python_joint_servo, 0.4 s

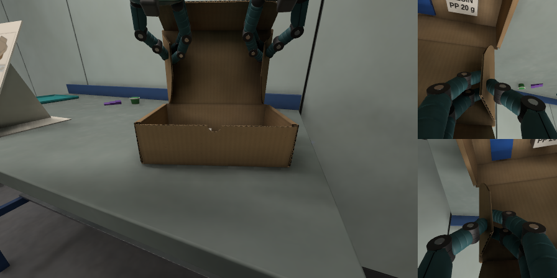R joints 93 44 -49 112 48 -104 -13, 570 -80 188, 66 -4 -75, 8 100 2, 0, tips 0 -7 144, 12 9 147, -12 4 145. L joints 93 48 -50 114 50 -105 -11, 568 110 185, 65 8 -76, -12 99 0, 0, tips 0 6 145, 12 -11 147, -12 -6 145. Torso joints 439. Base. Head 4 22. Camera 196 6 155, 92 6 -38, 6 -100 0
right.servo_j([1.627, 0.775, -0.853, 1.950, 0.844, -1.823, -0.224])
right.gripper.move(0.000)
right.move_thumb(0.000, -0.007, 0.144)
right.move_index(0.012, 0.009, 0.147)
right.move_middle(-0.012, 0.004, 0.145)
left.servo_j([1.619, 0.846, -0.865, 1.982, 0.876, -1.826, -0.196])
left.gripper.move(0.000)
left.move_thumb(0.000, 0.006, 0.145)
left.move_index(0.012, -0.011, 0.147)
left.move_middle(-0.012, -0.006, 0.145)
torso.move(0.439)
base.move(0.000, 0.000, 0.000)
head.move(0.062, 0.387)

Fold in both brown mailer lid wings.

right.servo_j([1.700, 0.777, -0.942, 1.915, 0.887, -1.793, -0.167])
right.move_thumb(0.000, -0.001, 0.141)
right.move_index(0.012, 0.003, 0.145)
right.move_middle(-0.012, 0.000, 0.144)
left.servo_j([1.683, 0.845, -0.930, 1.952, 0.914, -1.801, -0.149])
left.move_thumb(0.000, 0.000, 0.142)
left.move_index(0.012, -0.005, 0.145)
left.move_middle(-0.012, -0.002, 0.144)
torso.move(0.438)
head.move(0.060, 0.384)
